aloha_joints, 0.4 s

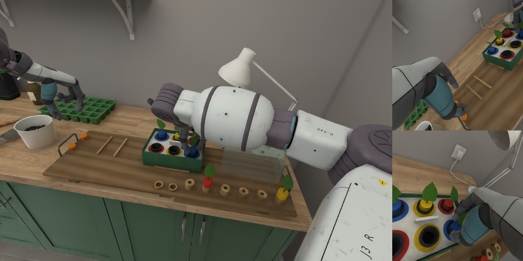R joints 135 41 -97 115 66 -102 111, 719 -142 1037, 0 0 -100, 76 -64 0, 26, tips 22 33 154, 34 79 155, 9 81 156. L joints 146 69 -95 117 89 -70 31, 675 278 1152, 0 0 -100, -94 35 0, 28, tips 22 -25 153, 22 -91 155, 9 -54 93. Torso joints 382. Base. Camera 171 -193 1488, 82 6 -56, 13 -99 8
[2.553, 1.199, -1.652, 2.045, 1.545, -1.223, 0.536, 0.23, 0.022, -0.025, 0.153, 0.022, -0.091, 0.155, 0.009, -0.054, 0.093, 2.357, 0.710, -1.692, 2.011, 1.153, -1.784, 1.932, 0.22, 0.022, 0.033, 0.154, 0.034, 0.079, 0.155, 0.009, 0.081, 0.156, 0.382, 0.000, 0.000, 0.000]

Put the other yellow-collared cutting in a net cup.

[2.553, 1.200, -1.652, 2.045, 1.545, -1.223, 0.536, 0.23, 0.022, -0.024, 0.153, 0.022, -0.091, 0.155, 0.009, -0.054, 0.093, 2.357, 0.710, -1.692, 2.011, 1.153, -1.785, 1.933, 0.32, 0.022, 0.029, 0.154, 0.034, 0.087, 0.155, 0.009, 0.087, 0.155, 0.382, 0.000, 0.000, 0.000]
